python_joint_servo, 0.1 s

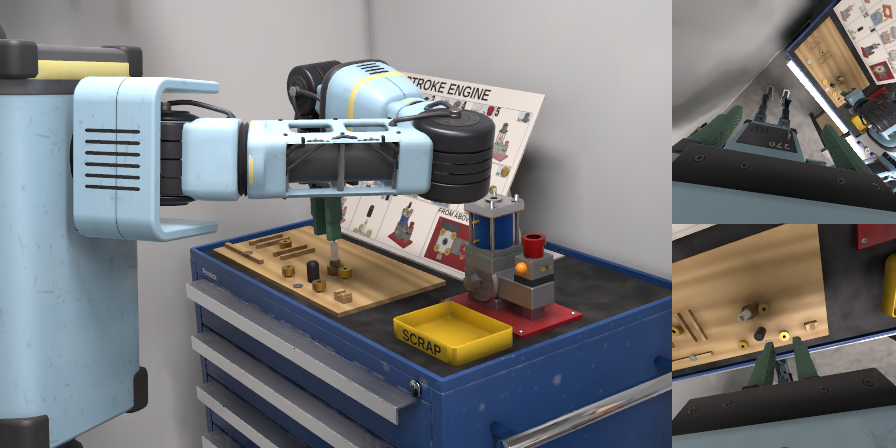R joints 88 66 -72 125 -90 98 -85, 356 -299 102, -1 1 -100, -59 -81 0, 25. L joints 162 -2 -117 58 -25 105 -126, 361 -10 478, 0 0 -100, 0 -100 0, 110. Torso joints 508. Base. Camera -997 -889 558, 88 37 -29, 37 -93 -6
right.servo_j([1.530, 1.151, -1.256, 2.187, -1.566, 1.716, -1.490])
right.gripper.move(0.025)
left.servo_j([2.832, -0.032, -2.037, 1.018, -0.434, 1.839, -2.206])
left.gripper.move(0.110)
torso.move(0.508)
base.move(0.000, 0.000, 0.000)

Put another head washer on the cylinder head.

right.servo_j([1.497, 1.063, -1.280, 2.205, -1.616, 1.694, -1.408])
left.servo_j([2.834, -0.032, -2.036, 1.019, -0.434, 1.839, -2.205])
